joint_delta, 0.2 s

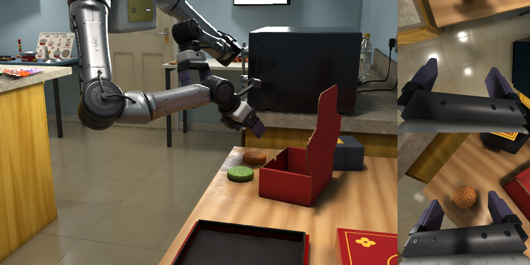R joints 14 32 -42 109 -143 52 -4, 461 -105 115, 45 53 -72, 75 -66 -1, 87. L joints 46 26 -87 141 31 -99 -100, 265 24 222, 26 -23 -94, -40 -91 11, 94. Torso joints 565. Base. Camera 643 -1366 453, -25 93 -27, 97 26 0

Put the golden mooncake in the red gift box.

R498494496493494485492500 L498502500500497506499500 B500500500
